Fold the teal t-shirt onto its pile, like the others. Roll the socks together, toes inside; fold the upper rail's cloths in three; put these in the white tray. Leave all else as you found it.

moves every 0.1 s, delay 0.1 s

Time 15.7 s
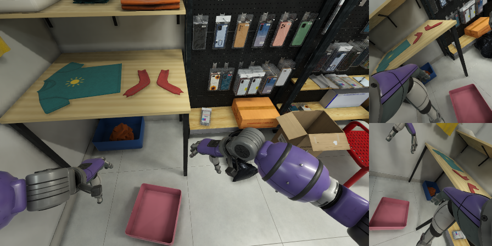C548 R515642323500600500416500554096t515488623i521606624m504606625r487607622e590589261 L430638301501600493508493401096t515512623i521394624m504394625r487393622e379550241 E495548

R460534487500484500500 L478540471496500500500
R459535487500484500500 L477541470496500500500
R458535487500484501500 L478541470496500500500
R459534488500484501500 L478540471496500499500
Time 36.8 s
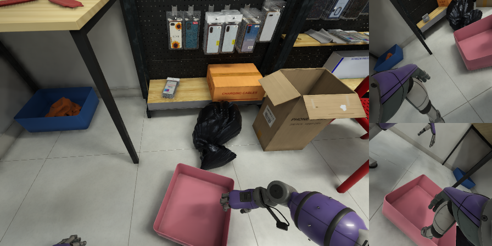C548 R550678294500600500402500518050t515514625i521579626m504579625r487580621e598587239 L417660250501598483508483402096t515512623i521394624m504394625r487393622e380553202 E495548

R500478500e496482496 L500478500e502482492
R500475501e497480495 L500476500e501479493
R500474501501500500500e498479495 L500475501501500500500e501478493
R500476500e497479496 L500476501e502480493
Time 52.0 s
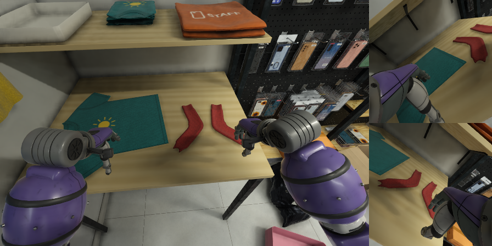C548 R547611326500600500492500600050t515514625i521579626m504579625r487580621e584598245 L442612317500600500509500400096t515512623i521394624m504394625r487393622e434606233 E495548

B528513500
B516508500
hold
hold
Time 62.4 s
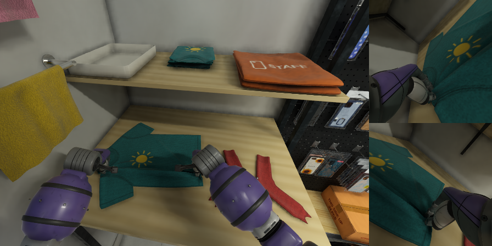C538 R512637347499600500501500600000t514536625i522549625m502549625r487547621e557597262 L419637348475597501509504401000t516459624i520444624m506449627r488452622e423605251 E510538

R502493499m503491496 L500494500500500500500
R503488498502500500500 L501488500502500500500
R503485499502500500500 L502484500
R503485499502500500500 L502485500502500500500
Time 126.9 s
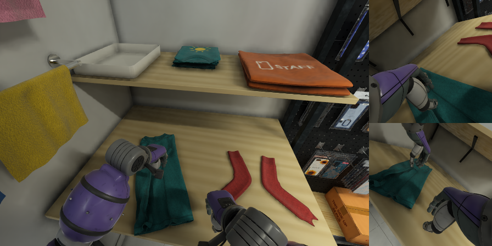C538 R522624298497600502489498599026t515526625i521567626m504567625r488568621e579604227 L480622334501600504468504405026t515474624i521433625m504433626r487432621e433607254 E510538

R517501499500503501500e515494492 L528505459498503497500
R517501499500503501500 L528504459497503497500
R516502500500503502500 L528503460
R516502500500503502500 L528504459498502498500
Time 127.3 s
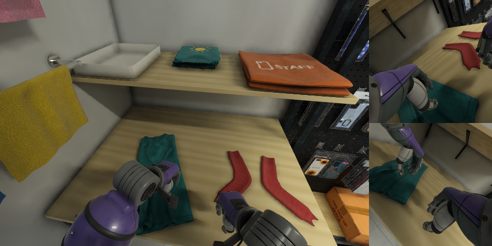C538 R528625298496600502492498600026t515526625i521567626m504567625r488568621e584602225 L491624319504600502465503406026t515474624i521433625m504433626r487432621e436610246 E510538

R516501499500503502500 L528504460498502498500e505503480
R513501499 L522503468498502498500e497500490
R509501500500501501500 L516502477e497500494
R505501501 L508502488
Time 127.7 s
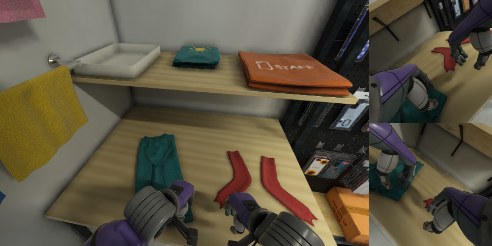C538 R534625298493600502496498600026t515526625i521567626m504567625r488568621e589600221 L501625304507600500463502407026t515474624i521433625m504433626r487432621e438611238 E510538

R502500500500501500500
hold
R499500500
hold
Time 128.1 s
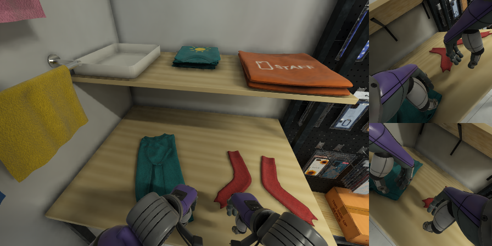C538 R534625298493600502497498600026t515526625i521567626m504567625r488568621e590599220 L502625302507600499462502407026t515474624i521433625m504433626r487432621e438611237 E510538

hold
B500500504
B501500516
B502500533
B503500550
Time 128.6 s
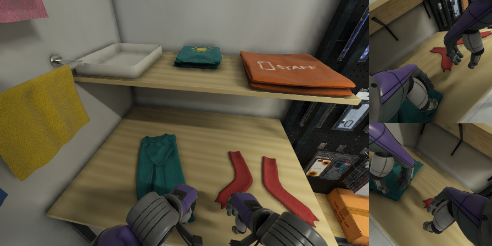C538 R534625298493600502497498600026t515526625i521567626m504567625r488568621e589599220 L502625302507600499462502407026t515474624i521433625m504433626r487432621e438611237 E510538

B503500561
B503501568
B504501570
B504500566
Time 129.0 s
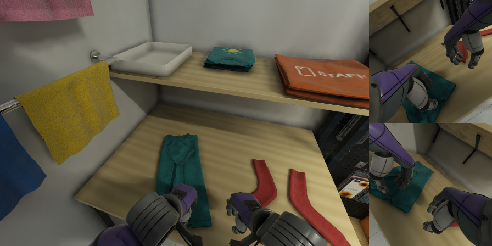C538 R534625298493600502497498600026t515526625i521567626m504567625r488568621e589599220 L502625302507600499462502407026t515474624i521433625m504433626r487432621e438611237 E510538

B503500557
B502500543
B501500526
hold
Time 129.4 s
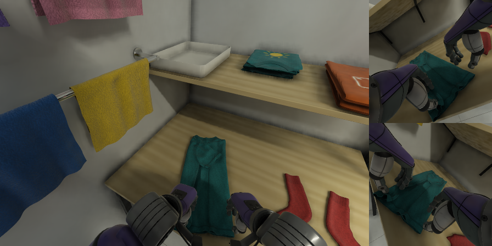C538 R534625298493600502497498600026t515526625i521567626m504567625r488568621e589599220 L502625302507600499462502407026t515474624i521433625m504433626r487432621e438611237 E510538

hold
hold
hold
hold
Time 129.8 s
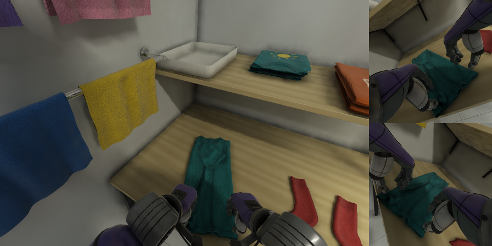C538 R534625298493600502497498600026t515526625i521567626m504567625r488568621e589599220 L502625302507600499462502407026t515474624i521433625m504433626r487432621e438611237 E510538

E497504
E484520
E466540
E457551
E465542
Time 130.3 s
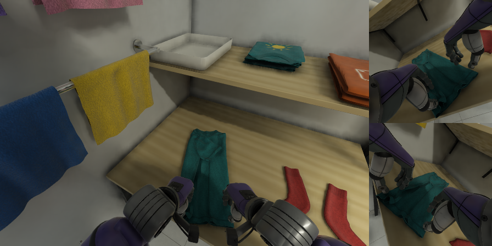C542 R531624300493600502492498600026t515526625i521567626m504567625r488568621e590598225 L499624303507600500467502406026t515474624i521433625m504433626r487432621e438610234 E507542

hold
hold
hold
hold
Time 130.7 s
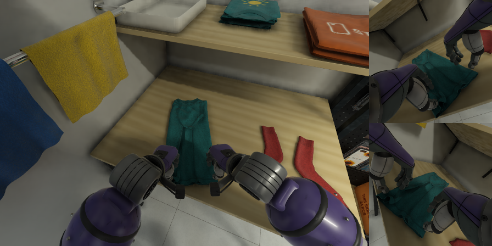C550 R522621305493600501480498598026t515526625i521567626m504567625r488568621e590595238 L490621304507600500479502402026t515474624i521433625m504433626r487432621e438607228 E500550

hold
hold
R500508498 L498508498
R499515495 L497515496
R499519493 L496519495
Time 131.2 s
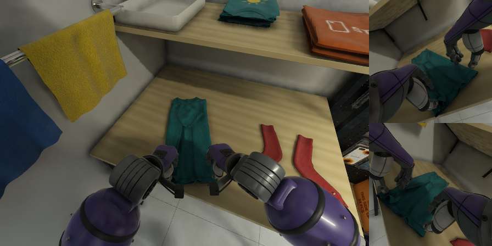C550 R522623304493600501479498598026t515526625i521567626m504567625r488568621e590595237 L489623303507600500479502402026t515474624i521433625m504433626r487432621e437607227 E500550

R499518494 L497518496
R499515496499500500500 L498514497
R499510498 L498510498
R500508499 L499508499
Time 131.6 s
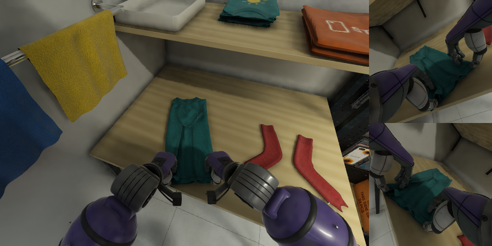C550 R521630302493600500480498598026t515526625i521567626m504567625r488568621e589596233 L488630302507600500479502402026t515474624i521433625m504433626r487432621e435606223 E500550

R500507499 L499507499
R500506499 L500507500
R500506500 L500507500m501500499
R500505500
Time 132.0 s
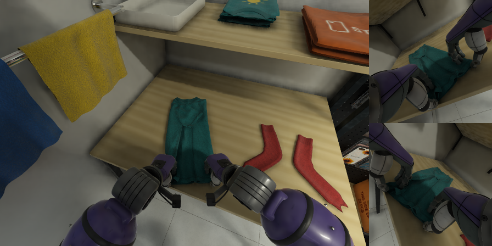C550 R521632302493600500479498598026t515526625i521567626m504567625r488568621e589596232 L488632302507600501479502402025t515474624i521433625m504434625r487432621e434606221 E500550

L500504499m500498500
Rt500500499m500501501 Lm500498501
Ri501501500m500502501
Rt500504499i501498500m500499501r500498500 Lt500498500i500502500m500500501r500502500
Ri500496500m500497501r500496500 Lt500495500i500504500m500503501r500504500
hold
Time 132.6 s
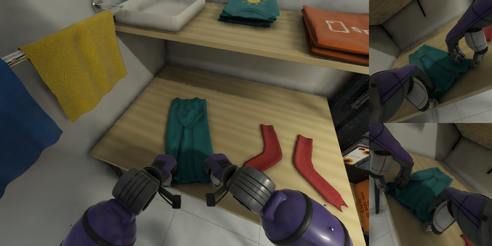C550 R521632302493600501480498598024t515527624i521566625m504566625r488568621e589596232 L488632302507600501479503402025t515473624i521433625m504433624r487433621e434606221 E500550

Rt500503500i500495500m500496500r500496500 Lt500496500i500505500m500503501r500504500
Ri500495500m500496500r500496500 Lt500496500i500505500m500504501r500504500
Rt499502501i500495500m500496501r500496500 Lt500496500i500505500r500504500
Rt499503501i500495500m500497501r500496500 Lt500496500i500506500m500504500r500504500
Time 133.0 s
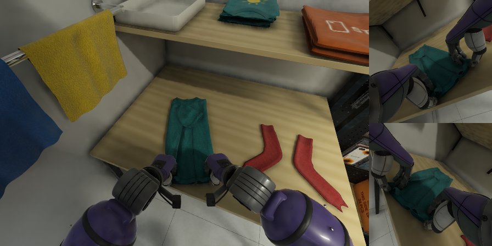C550 R521632302492600501479498598015t516531624i521562625m504561624r488562621e589596232 L488632302507600502479503402017t515469624i521437626m504437625r487438621e434606221 E500550

Rt500504500i500494500m500496501r500496500 Lt500495500i500506500m500505500r500504500
Rt500506500i500494500m500496501r500496500 Lt500495500i500507500r500504500
Rt500506499i500493499m500496500r500496500 Lt500494499i500507499m500505500r500504500
Rt500506500i500493499m500495500r500496500 Lt500494499i500508499m500505500r500504500
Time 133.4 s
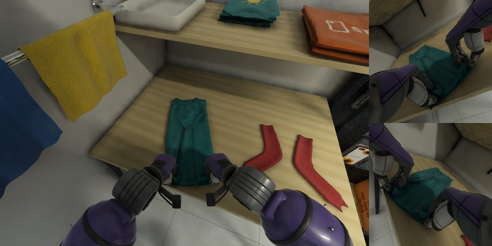C550 R521632302492600501479497598008t515534625i521556626m504557625r488557621e589596232 L488632302507600502479503402008t515465625i521443626m504441625r487443621e434606221 E500550

Rt500507499i500493499m499500500r500496500 Lt500494499i500508498m500505500r500505500
Rt500504499i500496499m499500500r500495500 Li500508498m500499500r500505500
Rt501517494i499490496m500495498r500493500 Lt500491497i499507497m500502499r500506500
Rt503528489i498484493m501491497 Lt502479492i498513495m500506498
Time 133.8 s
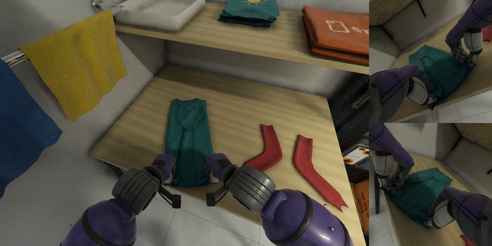C550 R521632302492600501479498598004t515535626i521552626m504556625r488552621e589596232 L488632302507600502479503402003t515464625i522448626m504444625r487448621e434606221 E500550

Rt504536483i498482491m501489496 Lt503469486i497519492m500510497
Lt504467484i497521490m501510496
Ri500482491
hold
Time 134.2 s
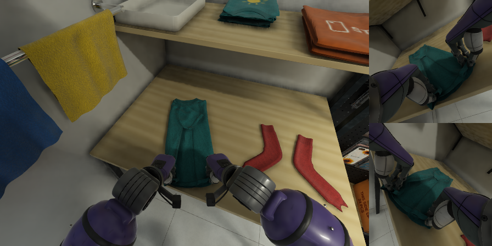C550 R521632302492600501479498598001t515536625i520551626m504553625r488547621e589596232 L488632302507600501479503402000t515462625i522448626m504447624r487453621e434606221 E500550

hold
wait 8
R501500501 L500500500
R501494501500500500500 L500494501
R501486503 L500486503500500499500
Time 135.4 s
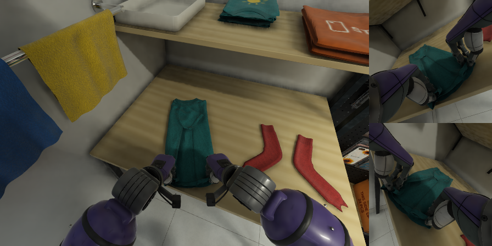C550 R521632302493600500479498598001t515536625i520551626m504553625r488547621e589596232 L488632301507600501479502402000t516461624i522447626m505447624r487453621e434606221 E500550

R500480505501500500500 L501480505501500499500
R500478507501500500500 L500478506
R500478509502500500500 L500478508502500500500
R500480511502500501500 L500480511
